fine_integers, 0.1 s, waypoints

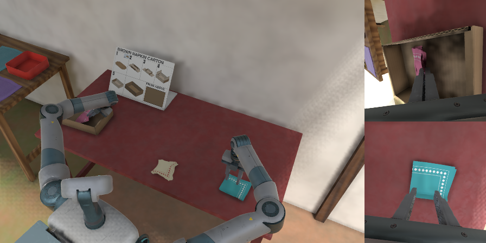R 665 -247 881, -1 0 -100, 10 -100 0, 45. L 623 686 836, -14 66 -74, 17 -72 -67, 2. Base. Camera -229 -520 2158, 60 38 -70, 56 -83 2
66472,-24669,88075,31356,1518,-112,4495,62270,68624,83551,-23886,-2699,931,243,0,0,0

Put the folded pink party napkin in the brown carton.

66457,-24721,88074,31374,1517,-109,4495,62407,67966,83071,-23748,-2682,974,510,-25,9,-1
